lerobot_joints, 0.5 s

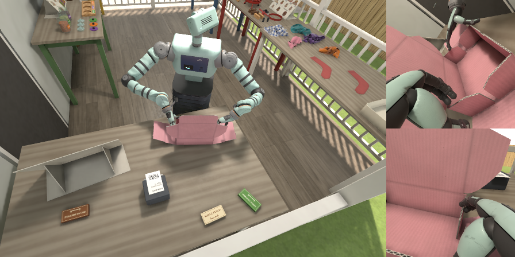R joints 53 51 -56 116 46 -53 106, 498 -37 862, -1 64 -76, 100 5 3, 81, tips 13 -31 89, 18 111 89, 3 111 90. L joints 36 56 -13 107 106 -82 -11, 512 226 907, 17 -8 -98, -39 91 -14, 36, tips 13 -15 104, 18 -63 106, 4 -63 105. Torso joints 204. Base. Camera 1263 75 1839, -61 -2 -79, -12 99 7
{"right_j1.pos": 52.7, "right_j2.pos": 51.4, "right_j3.pos": -56.2, "right_j4.pos": 116.5, "right_j5.pos": 46.4, "right_j6.pos": -53.1, "right_j7.pos": 106.0, "right_grip.pos": 100, "right_thumb_x.pos": 12.6, "right_thumb_y.pos": -31.1, "right_thumb_z.pos": 88.8, "right_index_x.pos": 18.4, "right_index_y.pos": 111.0, "right_index_z.pos": 88.8, "right_middle_x.pos": 3.0, "right_middle_y.pos": 111.1, "right_middle_z.pos": 90.2, "left_j1.pos": 36.2, "left_j2.pos": 55.5, "left_j3.pos": -13.4, "left_j4.pos": 107.3, "left_j5.pos": 106.0, "left_j6.pos": -82.0, "left_j7.pos": -10.6, "left_grip.pos": 44, "left_thumb_x.pos": 12.9, "left_thumb_y.pos": -14.7, "left_thumb_z.pos": 104.4, "left_index_x.pos": 17.6, "left_index_y.pos": -63.3, "left_index_z.pos": 105.7, "left_middle_x.pos": 3.8, "left_middle_y.pos": -62.8, "left_middle_z.pos": 105.3, "t1.pos": 204.4, "forward.pos": 0.0, "left.pos": 0.0, "turn_left.pos": 0.0}

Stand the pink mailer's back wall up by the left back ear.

{"right_j1.pos": 52.6, "right_j2.pos": 51.3, "right_j3.pos": -56.3, "right_j4.pos": 116.3, "right_j5.pos": 46.3, "right_j6.pos": -53.1, "right_j7.pos": 106.1, "right_grip.pos": 100, "right_thumb_x.pos": 11.5, "right_thumb_y.pos": -30.4, "right_thumb_z.pos": 89.2, "right_index_x.pos": 15.4, "right_index_y.pos": 108.0, "right_index_z.pos": 90.8, "right_middle_x.pos": 3.8, "right_middle_y.pos": 110.6, "right_middle_z.pos": 91.0, "left_j1.pos": 24.8, "left_j2.pos": 60.7, "left_j3.pos": -2.9, "left_j4.pos": 110.1, "left_j5.pos": 107.0, "left_j6.pos": -73.4, "left_j7.pos": -1.2, "left_grip.pos": 45, "left_thumb_x.pos": 12.9, "left_thumb_y.pos": -14.7, "left_thumb_z.pos": 104.4, "left_index_x.pos": 17.5, "left_index_y.pos": -63.8, "left_index_z.pos": 105.6, "left_middle_x.pos": 3.8, "left_middle_y.pos": -63.1, "left_middle_z.pos": 105.4, "t1.pos": 204.3, "forward.pos": 0.0, "left.pos": 0.0, "turn_left.pos": 0.0}
